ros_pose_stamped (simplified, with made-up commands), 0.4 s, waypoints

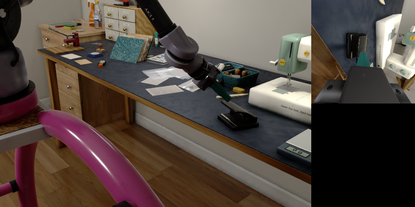R 196 -811 102, -25 -66 -71, -24 -67 71, 0. Camera -449 32 510, 71 -59 -38, -64 -77 0
pose: {position: {x: 0.1955, y: -0.8110, z: 0.1022}, orientation: {x: 0.910, y: -0.163, z: -0.070, w: 0.375}}
gripper: {position: 0.0000}

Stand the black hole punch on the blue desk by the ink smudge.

pose: {position: {x: 0.1973, y: -0.8064, z: 0.1061}, orientation: {x: 0.907, y: -0.163, z: -0.070, w: 0.383}}
